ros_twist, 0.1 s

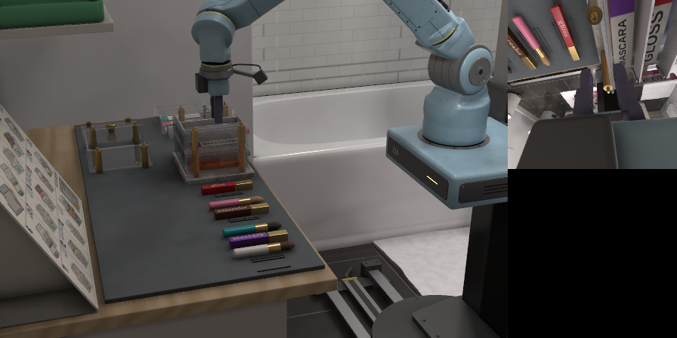R 636 11 160, 0 0 -100, -2 -100 0, 23. Base. Camera 967 1447 665, -25 -89 -39, -96 28 -1

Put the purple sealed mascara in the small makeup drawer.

twist: {linear: {x: 0.033, y: 0.219, z: -0.035}, angular: {x: 0.00, y: 0.00, z: 0.00}}
gripper: {position: 0.023}
cmd_vel: {linear: {x: 0.000, y: 0.000}, angular: {z: 0.00}}
